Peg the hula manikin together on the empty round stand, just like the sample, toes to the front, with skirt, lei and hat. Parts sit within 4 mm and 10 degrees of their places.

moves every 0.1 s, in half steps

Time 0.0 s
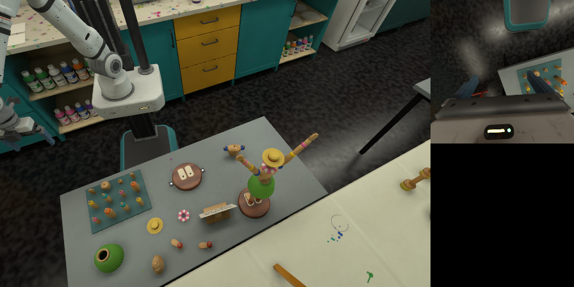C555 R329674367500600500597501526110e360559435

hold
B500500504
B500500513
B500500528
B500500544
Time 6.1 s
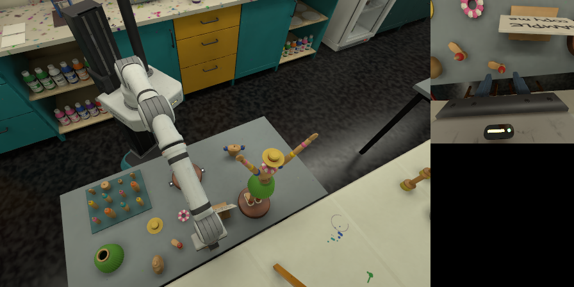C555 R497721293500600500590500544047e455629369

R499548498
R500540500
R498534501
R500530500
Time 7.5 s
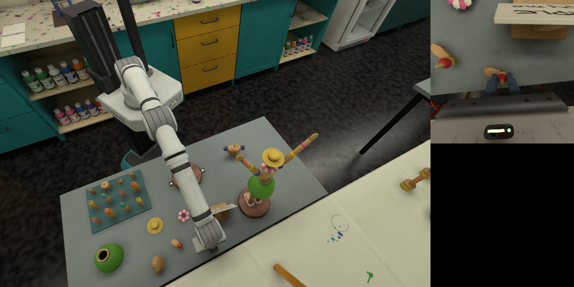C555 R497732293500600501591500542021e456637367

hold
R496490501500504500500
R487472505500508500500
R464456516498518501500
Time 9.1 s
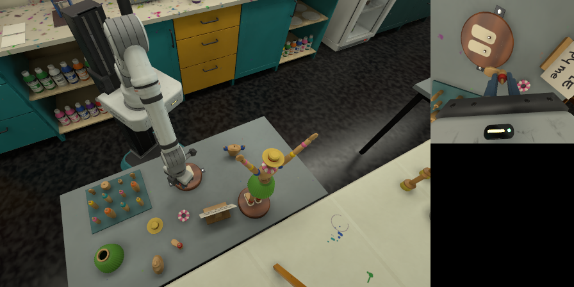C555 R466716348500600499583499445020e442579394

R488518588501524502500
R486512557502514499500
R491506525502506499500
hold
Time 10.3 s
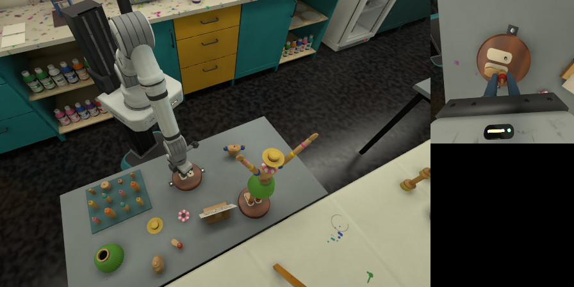C555 R465724365500600500573500432020e445580396

R500514500
R500514500
R500514500
R502510499
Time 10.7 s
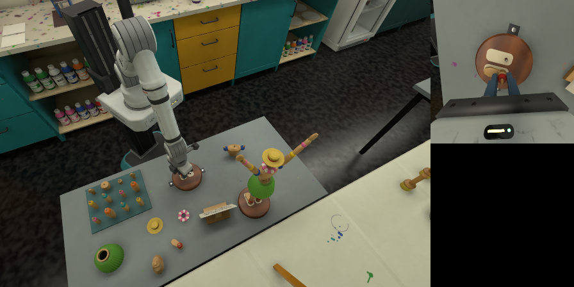C555 R465726365500600500573500432020e446582394

R503506500
hold
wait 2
R500500500500500500500
hold
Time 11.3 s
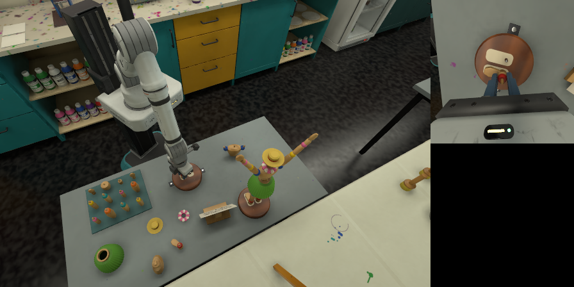C555 R465727365500600500573500432020e447582393

hold
hold
R500500500500500500527
hold
hold
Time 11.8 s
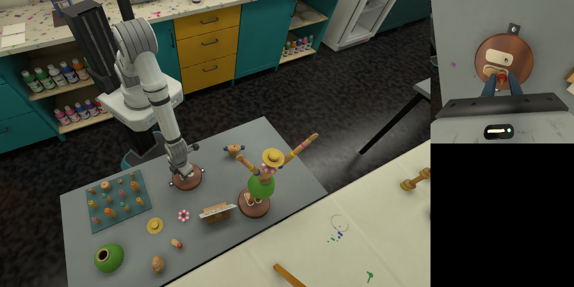C555 R465727365500600500573500432032e447582393

hold
hold
hold
R500490500
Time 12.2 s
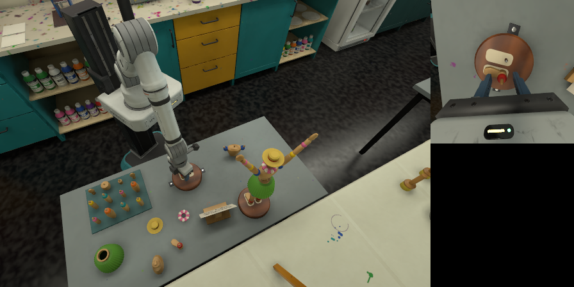C555 R465727365500600500573500432047e447582393

R501464502
R501448494499498498500
R500454480499494498500
R500470457500492500500
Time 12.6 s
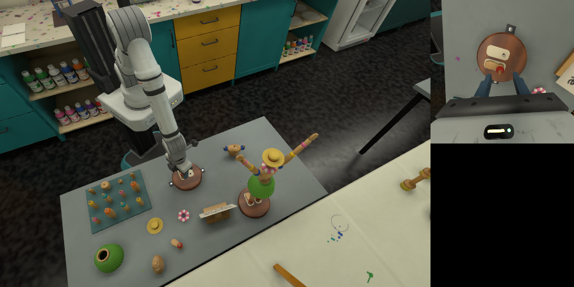C555 R465718362500600500575500434047e443577398

R501484423500488500500
R502492399500486500500
R504498388500486500500
R507502385500486500500
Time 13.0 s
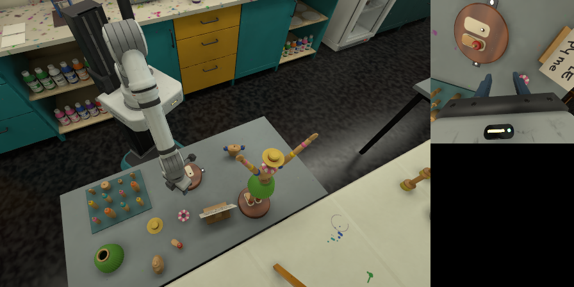C555 R465716340500600500582500442047e441582391

R509504384500488500500
R510504383500488500500
R510504383498490501500
R509504384497492500500
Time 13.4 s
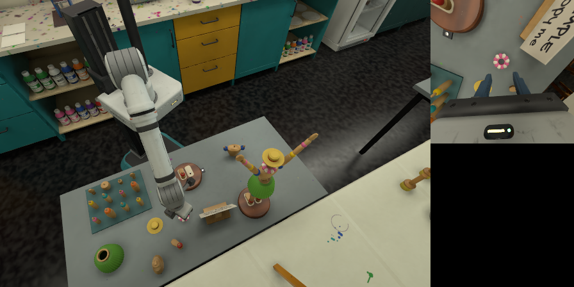C555 R467717314500600500586500449047e440594379

R507506385499492498500
R505508392
R504508411498496501500
R503506439
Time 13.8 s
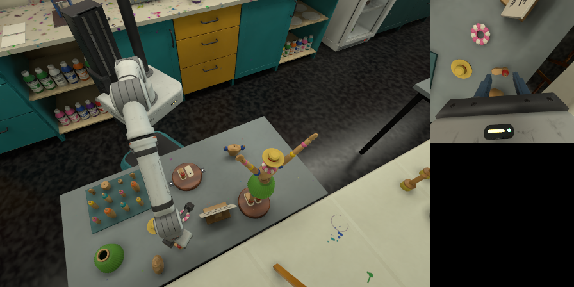C555 R468718295500600501588501452047e440610369

R502502470
R501500492499500498500
hold
R498500501
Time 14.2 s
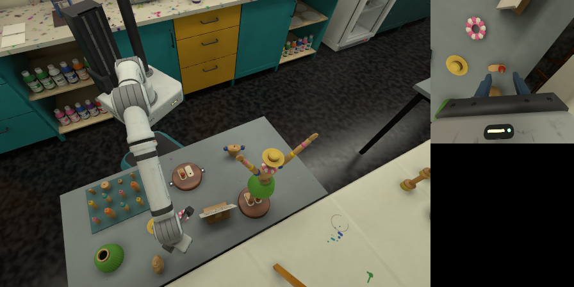C555 R468719291500600500588500453047e440614367

R498508501
R498526501
R498542501
R500546500
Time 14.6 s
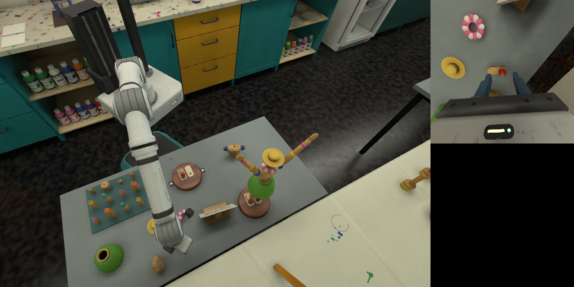C555 R468725291500600500588500453047e441617366

R500540500
R500536500
R500528500
hold
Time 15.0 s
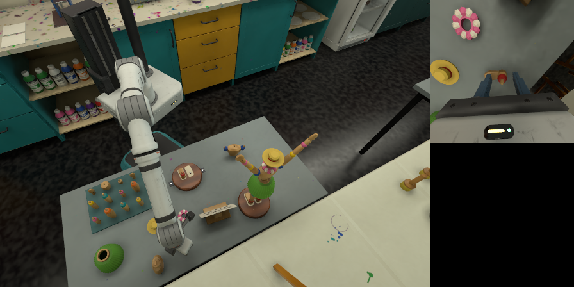C555 R468732291500600500588500453047e441622364

hold
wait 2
R500500500500500500460
R500500500500500500460
R498500501500500500460
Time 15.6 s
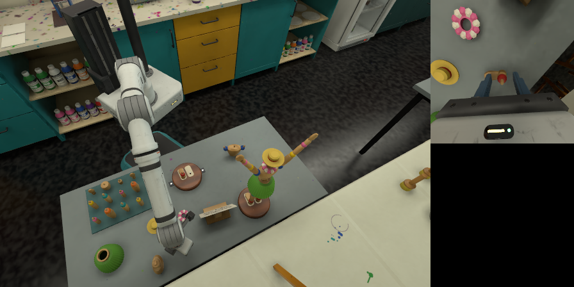C555 R468732291500600500588500453045e441622364

R498500501500500500460
R500498500500502500464
hold
R500500500500500500500
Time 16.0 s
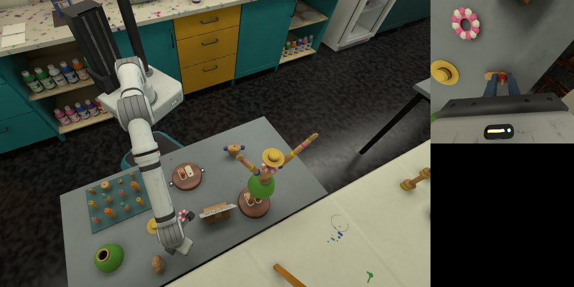C555 R468732291500600500588500452021e441622364

hold
R500492503
R499476511500504500500
R501460530500510500500
R502454562500516500500
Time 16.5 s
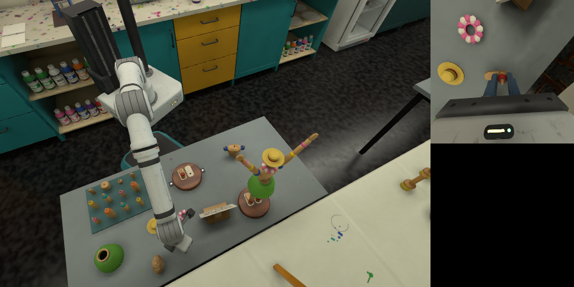C555 R468728294500600500586500449021e441616366

R505456588500522500500
R509460602500524500500
R512464610501524502500
R516468612501526502500
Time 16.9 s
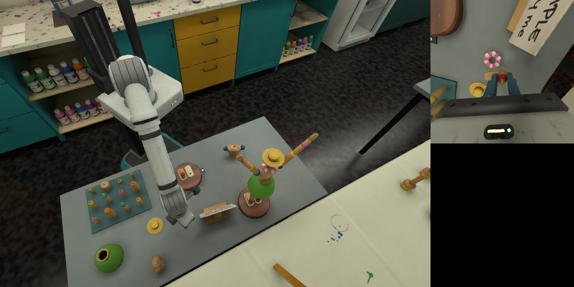C555 R470719315500600499576499435021e442597378

R519470612502526499500
R522472612502526499500
R522476612501526502500
R522484612501526502500
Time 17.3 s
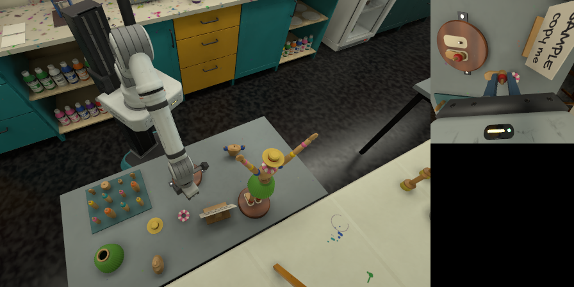C555 R475714340500600499562499422021e445583391

R516496612502526499500
R503514612502524499500
R491528599500520500500
R478536573
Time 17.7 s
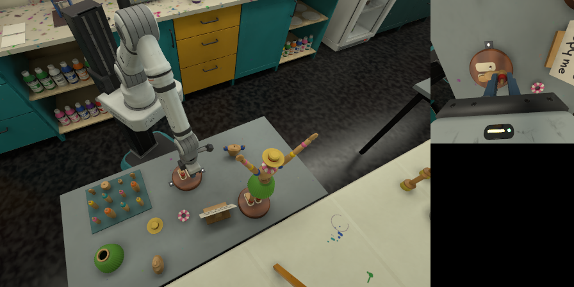C555 R476716363500600499547499412021e448577401

R477532546503504500500
R486518521
R497504505500500500500
hold
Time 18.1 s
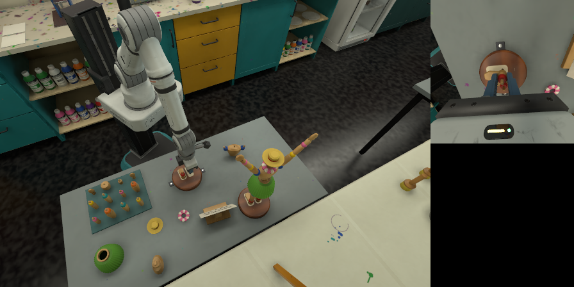C555 R473721369500600500545500411021e449578401

hold
R500510497
R500520497
R502520499
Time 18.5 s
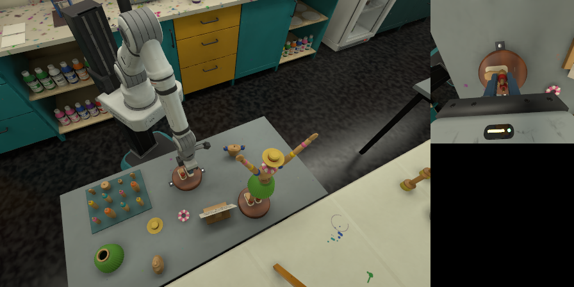C555 R473723369500600500546500411021e450579399

R500516500
R500514500
R500514500
R500512500
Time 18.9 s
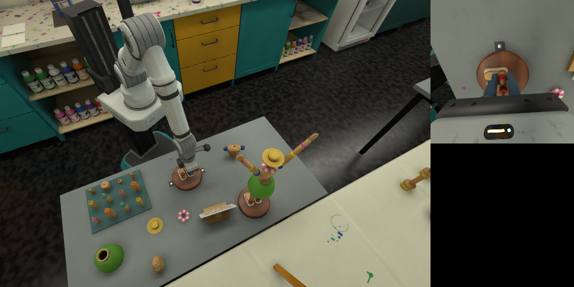C555 R473726369500600500546500411021e451582398

R500510500
hold
hold
R500502500500500500523
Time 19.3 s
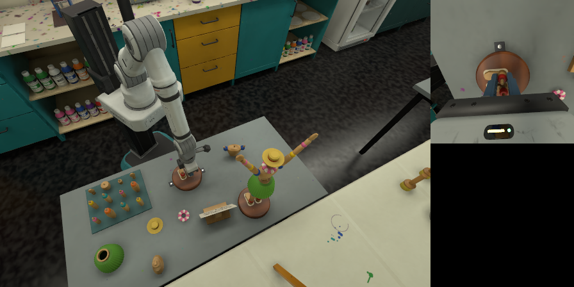C555 R473727369500600500546500411021e452582397

hold
hold
R500500500
hold
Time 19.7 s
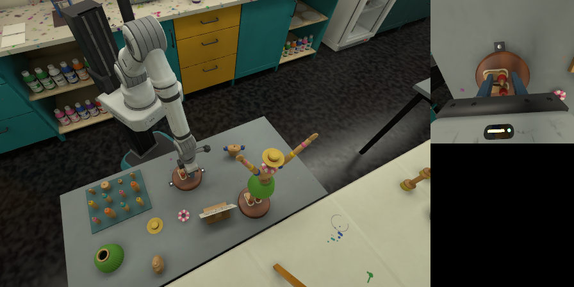C555 R473728369500600500546500411040e452583397

hold
R500494500
R500472500
R497450500
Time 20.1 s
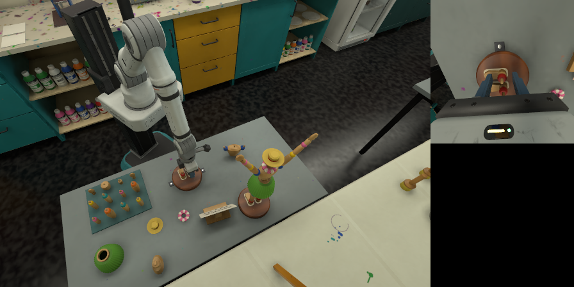C555 R473725369500600500546500411044e451581398

R484448490
R464460477
R438472457
R417478443
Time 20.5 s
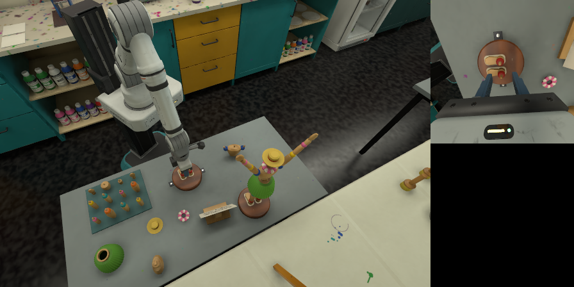C555 R465716364500600500546500411044e442575400

R405480434
R403482431
R403482431
R403482428
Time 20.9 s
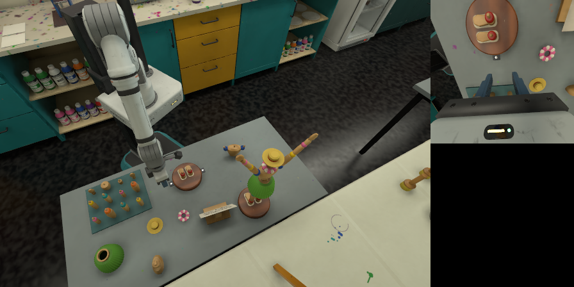C555 R444712349501600500546500411044e428574395

R402484430
R403486431500502500500
R400490434
R401494438
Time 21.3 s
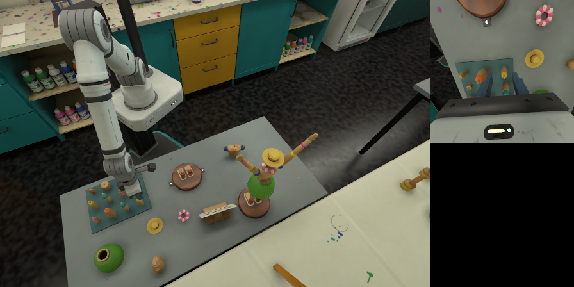C555 R423709334501600500545500411044e416576390

R414498448
R435502462
R464502480
R488500494
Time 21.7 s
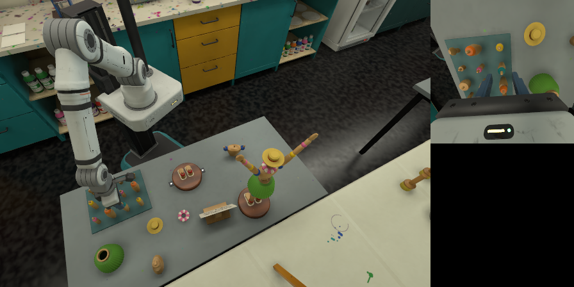C555 R408709326501600500545500411044e408579386

hold
hold
R501528502
R501556504497500500500
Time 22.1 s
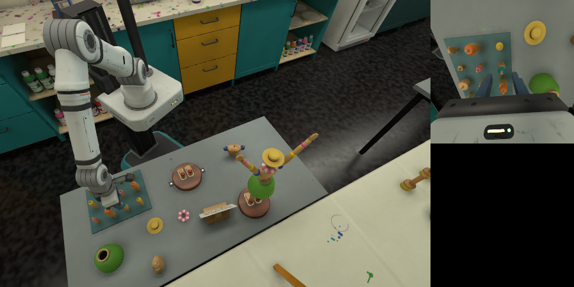C555 R408711326500600500545500411044e408580384

R501566502
R500558500
R498550501
R498542501
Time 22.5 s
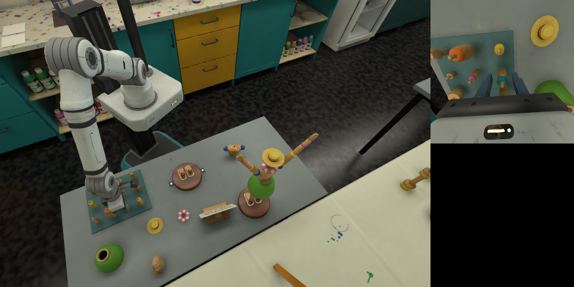C555 R408724326501600499545499411044e408587377

R500524500
hold
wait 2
R500500500500500500460
R500500500500500500460
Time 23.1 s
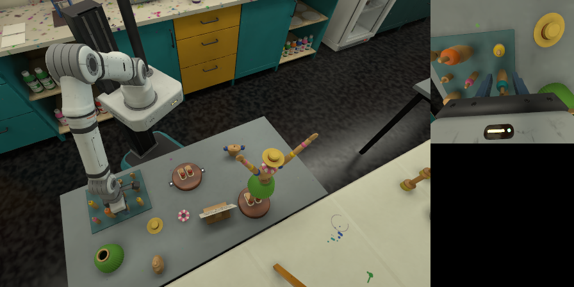C555 R408727326501600499545499411044e408589376

R500500500500500500460
hold
R500500500500500500465
hold
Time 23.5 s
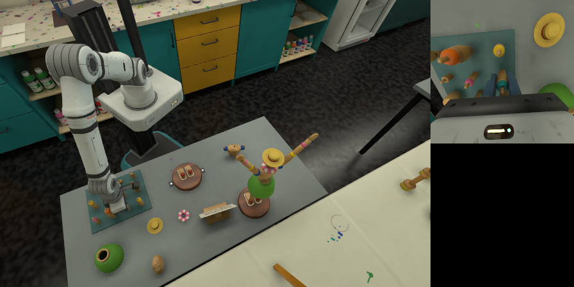C555 R408727326501600499545499411023e408589376

hold
hold
R500496500
R501474502
R501446504
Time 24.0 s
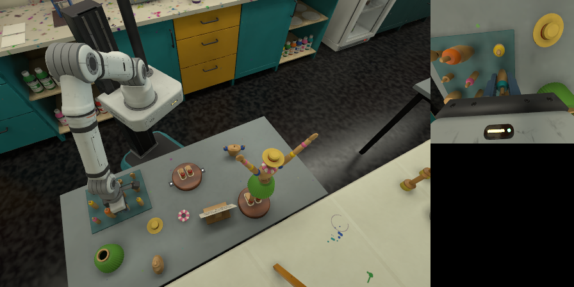C555 R408725326501600499545499411022e408588377

R508416517
R519400531
R542410554501498502500
R564434572
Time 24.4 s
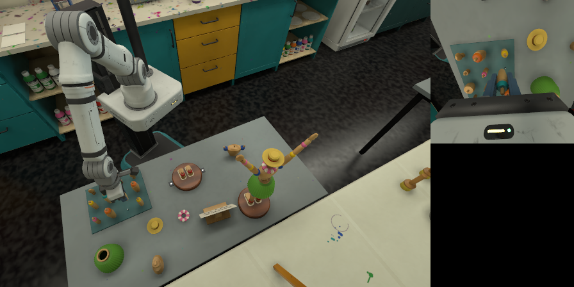C555 R413706333500600498545498411022e411574391

R586466578
R598492576
R605512570
R609522565502500499500
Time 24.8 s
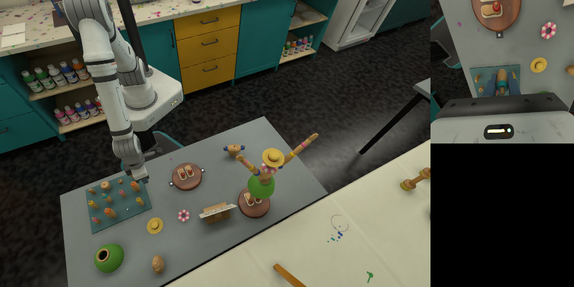C555 R434702349499600499546499411022e421568402

R611528561
R610530553502498499500
R596526545
R573518535
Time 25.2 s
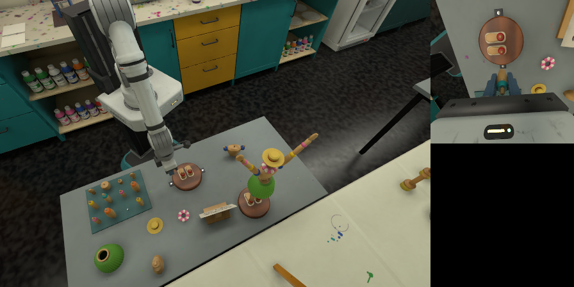C555 R456708361499600499547500411022e434570404

R540510519
R515504506
hold
hold
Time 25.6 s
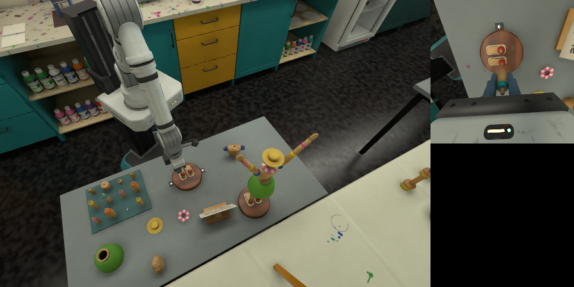C555 R462709364500600500546500411022e438571404

R511504504
R519510508
R515512506
R507512502499500498500
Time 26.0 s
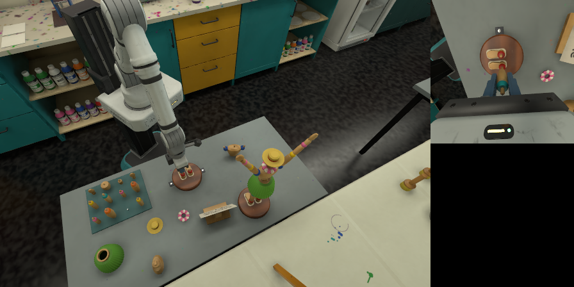C555 R464711365500600500546500411022e440572404

R503512500
R501514502
R500514500
R498514501
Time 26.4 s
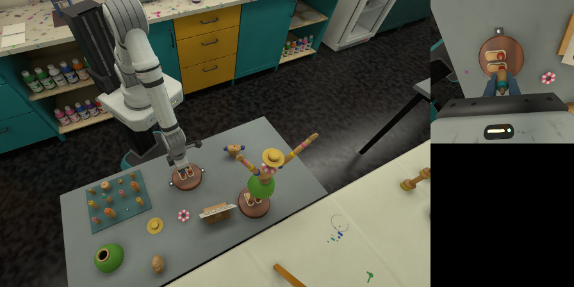C555 R465714365501600499546499411022e441573402

R500512500
R500510500
hold
hold
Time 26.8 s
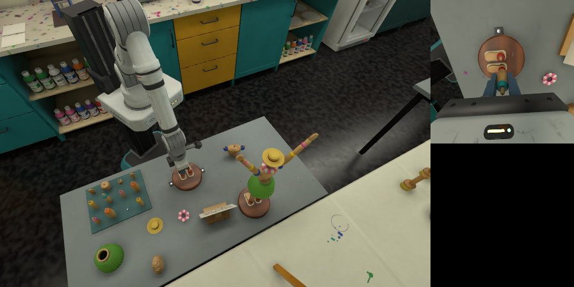C555 R465716365501600499546499411022e442574401

R500500500
hold
hold
R500500500
R500500500500500500522
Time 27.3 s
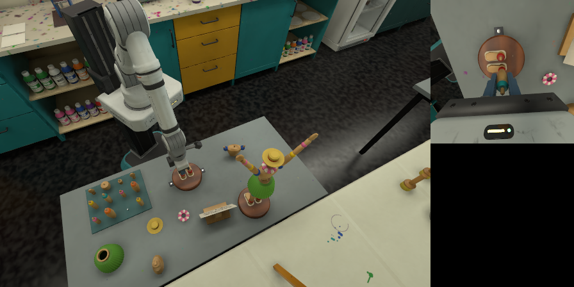C555 R465716365501600499546499411022e442574401

hold
hold
hold
hold
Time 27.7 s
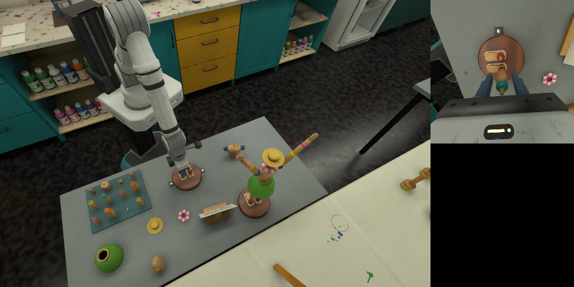C555 R465716365501600499546499411044e442574401

hold
R500490500
R500464500
R498440501
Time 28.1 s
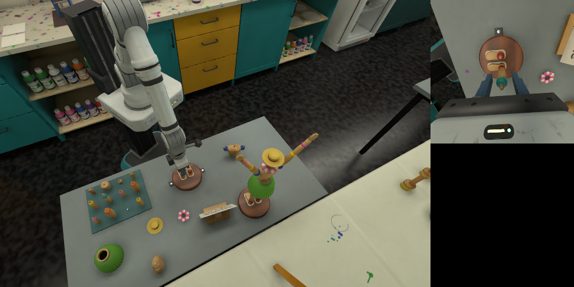C555 R465710365501600499546499411044e440572403

R496428501
R484438495
R456466483
R428492473501502502500
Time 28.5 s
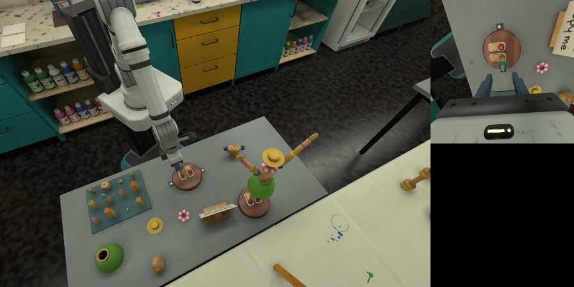C555 R458700363501600499546499411044e433566410

R403504464
R391510458
R387512459
R386512457
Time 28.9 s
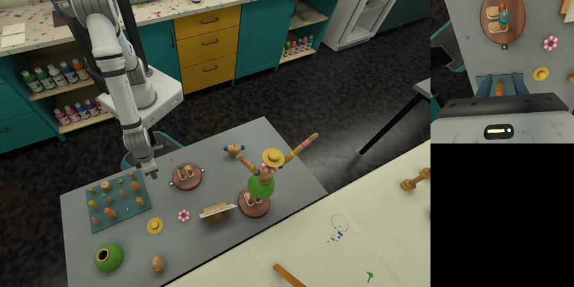C555 R435702354500600500546500411044e422566405

R387512456
R386512455501502502500
R387512456
R386512455498500501500
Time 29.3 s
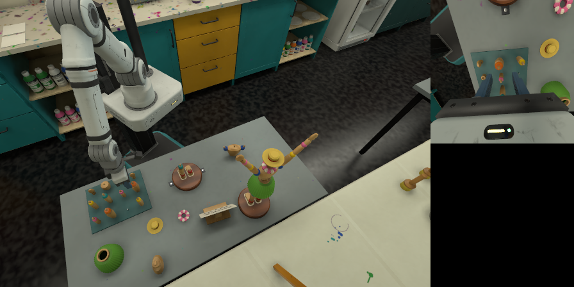C555 R410705345500600501545500411044e410569398

R387514456
R394516458
R412518465
R437514475
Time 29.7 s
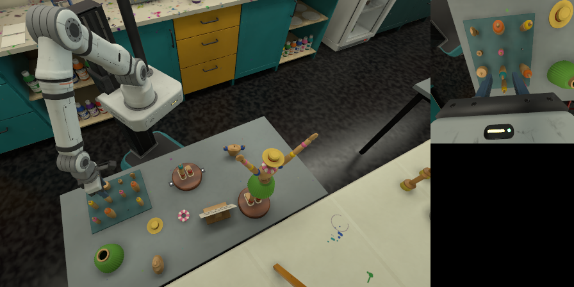C555 R389708337500600500545500411044e399574392

R469506486
hold
hold
R503528500
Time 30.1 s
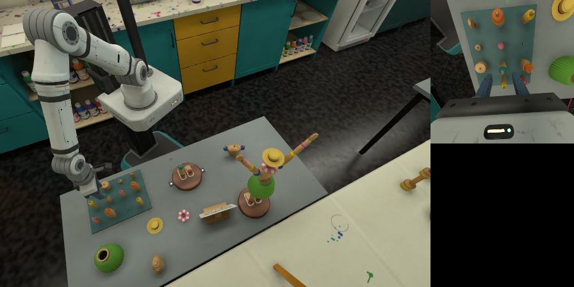C555 R387709335500600500545500411044e396575390

R503556500
R502566499
R500560500
R500552500
